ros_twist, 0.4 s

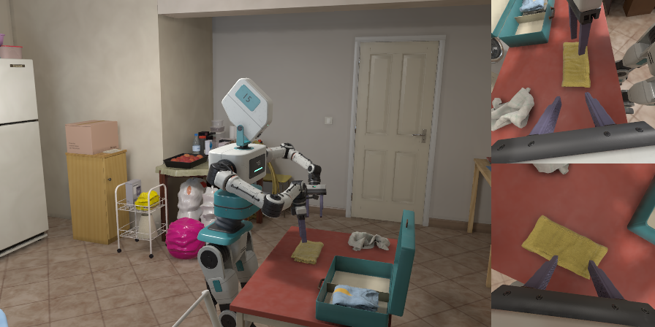R 389 11 93, 13 1 -99, 40 -91 4, 76. L 381 236 139, 17 -51 -84, -98 -21 -7, 60. Base. Camera 975 -1963 895, -41 89 -21, 91 42 0

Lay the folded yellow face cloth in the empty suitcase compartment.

right_twist: {linear: {x: 0.022, y: 0.056, z: -0.069}, angular: {x: 0.00, y: 0.24, z: -0.56}}
right_gripper: {position: 0.080}
left_twist: {linear: {x: 0.000, y: 0.000, z: 0.000}, angular: {x: 0.00, y: 0.00, z: 0.00}}
left_gripper: {position: 0.060}
cmd_vel: {linear: {x: 0.000, y: 0.000}, angular: {z: 0.000}}
